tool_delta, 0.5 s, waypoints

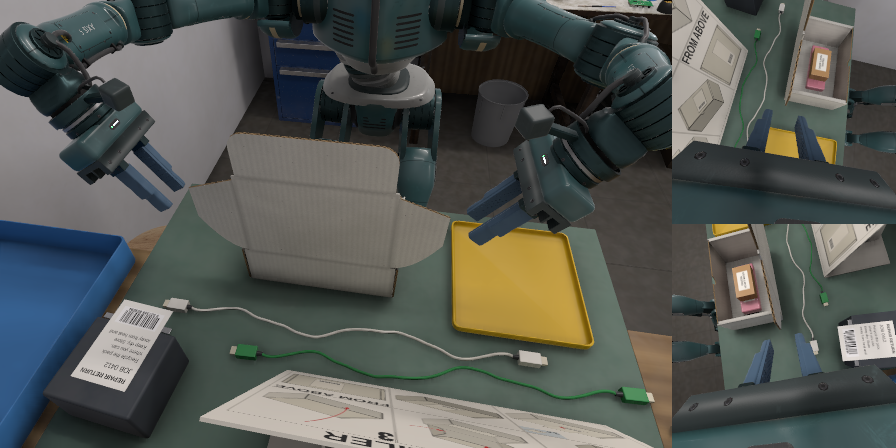R -235 397 425, 52 85 -12, -16 -4 -99, 32. L 175 390 357, -59 81 6, 17 5 98, 33. Base. Camera 585, -1 74 67, 100 1 0

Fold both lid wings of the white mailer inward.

R519496557503500502490 L518499558496500497491
